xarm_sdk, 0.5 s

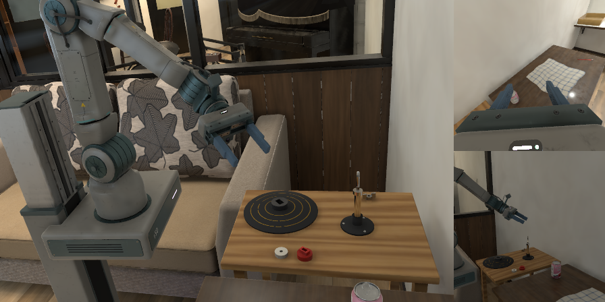R 467 -175 1162, 57 -68 -46, -77 -63 -2, 70. Base. Camera 570 -911 1519, -18 89 -42, 98 14 -12
arm.set_servo_cartesian([467.5, -174.7, 1161.9, -176.9, -62.5, -53.4])
arm.set_gripper_position(541)
base.move(0.0, 0.0, 0.0)

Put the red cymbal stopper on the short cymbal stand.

arm.set_servo_cartesian([516.2, -138.5, 1084.2, -188.1, -52.1, -25.4])
